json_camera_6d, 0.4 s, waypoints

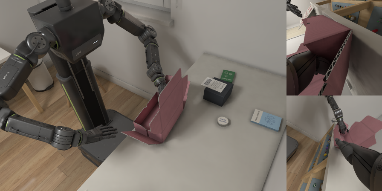R -195 205 930, 17 64 75, 78 -55 30, 25, tips 47 87 62, 22 120 82, 4 129 86, -15 122 82, -34 104 71. L 163 35 1103, 85 53 -1, 44 -69 58, 0, tips 13 -35 104, 20 -44 105, 4 -44 105, -9 -36 47, -18 -35 43. Base. Camera 1665, -9 -70 -71
{"right": {"position": [-0.195, 0.205, 0.930], "rotation": [-0.602, -0.535, 0.592, 0.780, -0.551, 0.296], "gripper": 0.025, "thumb": [0.047, 0.087, 0.062], "index": [0.022, 0.120, 0.082], "middle": [0.004, 0.129, 0.086], "ring": [-0.015, 0.122, 0.082], "little": [-0.034, 0.104, 0.071]}, "left": {"position": [0.163, 0.035, 1.103], "rotation": [-0.300, 0.494, 0.816, 0.442, -0.686, 0.578], "gripper": 0.000, "thumb": [0.013, -0.035, 0.104], "index": [0.020, -0.044, 0.105], "middle": [0.004, -0.044, 0.105], "ring": [-0.009, -0.036, 0.047], "little": [-0.018, -0.035, 0.043]}, "base": [0.000, 0.000, 0.000]}

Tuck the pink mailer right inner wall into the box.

{"right": {"position": [-0.119, 0.261, 0.895], "rotation": [-0.672, -0.481, 0.563, 0.673, -0.714, 0.193], "gripper": 0.025, "thumb": [0.047, 0.087, 0.062], "index": [0.022, 0.120, 0.082], "middle": [0.004, 0.129, 0.086], "ring": [-0.015, 0.122, 0.082], "little": [-0.034, 0.104, 0.071]}, "left": {"position": [0.164, 0.037, 1.106], "rotation": [-0.271, 0.514, 0.814, 0.441, -0.685, 0.579], "gripper": 0.000, "thumb": [0.019, -0.069, 0.081], "index": [0.016, -0.029, 0.097], "middle": [0.004, -0.028, 0.095], "ring": [-0.009, -0.035, 0.047], "little": [-0.018, -0.035, 0.043]}, "base": [0.000, 0.000, 0.000]}
